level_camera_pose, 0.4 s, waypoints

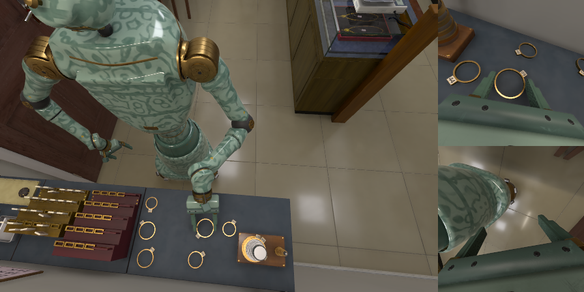R -634 1104 448, 24 97 8, -87 25 -43, 110. L -82 784 18, 2 64 -77, -100 0 -3, 63. Base. Camera 1650, -3 92 40, 100 4 0
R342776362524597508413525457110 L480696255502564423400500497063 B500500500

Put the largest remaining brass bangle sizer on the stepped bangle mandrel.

L481690254502564423400500497058
